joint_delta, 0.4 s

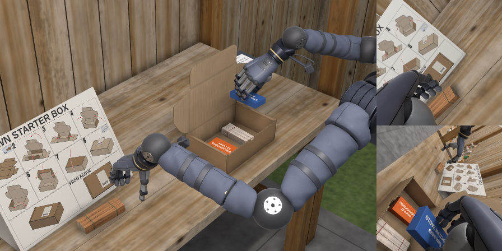R joints 62 15 -64 98 58 -63 -26, 525 106 192, 40 9 -91, -4 100 8, 43, tips 15 15 125, 20 75 126, 5 72 125, -13 66 121, -28 69 109. L joints 3 60 17 83 64 -68 -25, 490 607 122, 1 12 -99, -99 11 1, 66, tips 15 -7 124, 21 -87 125, 4 -87 125, -13 -88 121, -27 -90 109. Torso joints 734. Base. Camera -476 1336 1180, 59 -57 -58, -69 -72 1

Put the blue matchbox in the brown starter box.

R435501466429495606376485t501514498i500488498m499497499r500500500l500500500 L766454317242425572419501t500500500i500500500m500500500r500500500 B500500500
